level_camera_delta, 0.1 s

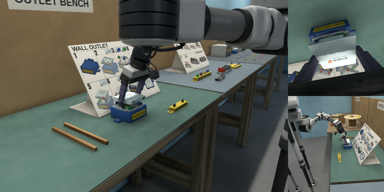R -54 249 773, -28 94 20, -61 -1 -80, 85. Base. Camera 1139, 0 31 95, 100 1 0

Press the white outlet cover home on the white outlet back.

R505509503501500500490
